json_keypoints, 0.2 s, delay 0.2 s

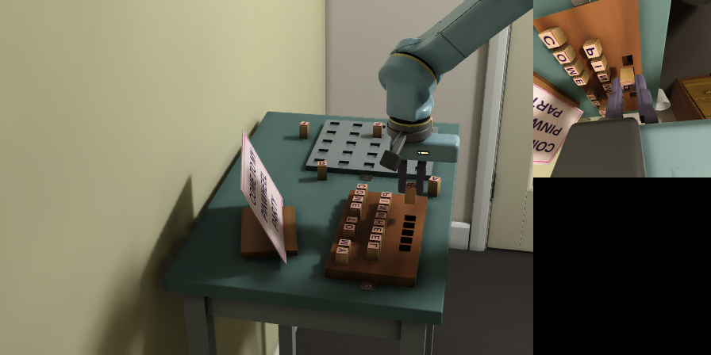R 497 159 899, 0 1 -100, -100 -3 0, 16. Camera 405 1307 1516, 24 -85 -47, -97 -25 -4
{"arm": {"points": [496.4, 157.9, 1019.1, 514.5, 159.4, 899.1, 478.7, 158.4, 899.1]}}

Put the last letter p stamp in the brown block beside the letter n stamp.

{"arm": {"points": [496.2, 158.2, 1014.3, 509.2, 159.3, 894.3, 483.0, 159.0, 894.3]}}
